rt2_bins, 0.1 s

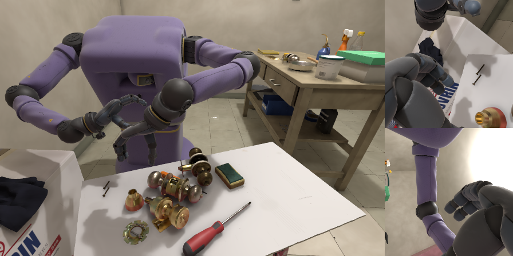R 550 90 201, 11 98 -17, -58 21 79, 69, tips 16 -2 105, 26 82 107, 7 82 107. L 691 121 147, 25 -8 -96, 16 99 -4, 63, tips 17 -1 105, 26 -79 107, 7 -79 107. Camera 1088 277 461, -87 -3 -48, -4 100 1

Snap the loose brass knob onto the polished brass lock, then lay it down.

0 134 117 138 139 130 142 43 128 128 128 128 128 128 128 128 128 130 126 124 129 127 127 62 128 128 128 128 128 128 128 128 128
